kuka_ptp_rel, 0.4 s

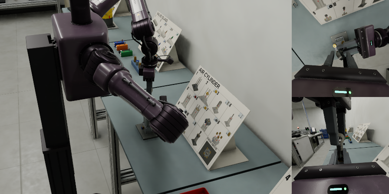R joints 62 61 -119 116 17 37 47, 321 -6 179, 0 100 0, 100 0 0, 15. L joints 127 9 -114 124 -56 21 -1, 321 -4 226, 0 0 -100, -40 -91 0, 39. Torso joints 826. Base. Camera -108 -1211 966, 28 81 -52, 95 -32 0

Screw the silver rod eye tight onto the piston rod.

R: PTP_REL {A1 0.07, A2 0.08, A3 0.00, A4 0.12, A5 -0.05, A6 -0.03, A7 0.00}
R: GRIP(0.0)
L: PTP_REL {A1 -4.12, A2 1.61, A3 3.56, A4 -0.34, A5 -5.22, A6 -1.63, A7 40.81}
